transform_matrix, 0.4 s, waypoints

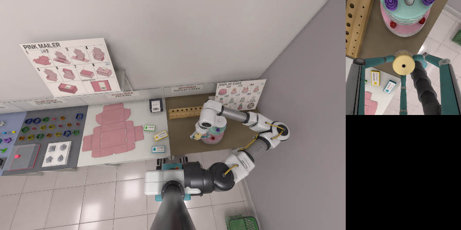R 295 -188 231, 0 0 -100, -100 -1 0, 52, tips 0 -32 199, 29 17 199, -28 16 199. Base. Camera 47 -10 1109, 42 -1 -91, -3 -100 0
matrix: 0.013 -1.000 0.003 0.295 -1.000 -0.013 0.000 -0.188 0.000 -0.003 -1.000 0.231; gripper: 0.052; thumb: 0.000 -0.032 0.199; index: 0.029 0.017 0.199; middle: -0.028 0.016 0.199
base: 0.000 0.000 0.000

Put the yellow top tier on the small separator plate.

matrix: 0.083 -0.997 -0.004 0.352 -0.997 -0.083 -0.004 -0.298 0.004 0.005 -1.000 0.331; gripper: 0.037; thumb: 0.000 -0.017 0.195; index: 0.008 0.004 0.193; middle: -0.008 0.005 0.193
